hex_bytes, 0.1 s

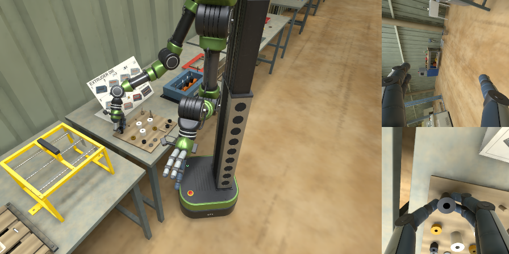R -419 949 993, 0 100 0, 20 0 98, 20, tips 0 -18 145, 12 19 146, -12 18 146. L -48 600 400, -27 34 -90, 10 94 33, 126, tips 0 75 145, 12 -74 147, -12 -74 147. Base. Camera 1846, 1 68 73, 100 -1 0

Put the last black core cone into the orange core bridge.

801800767800800800F73800800800800800800800800800800800800800800800000800800800800800800800800800800800800
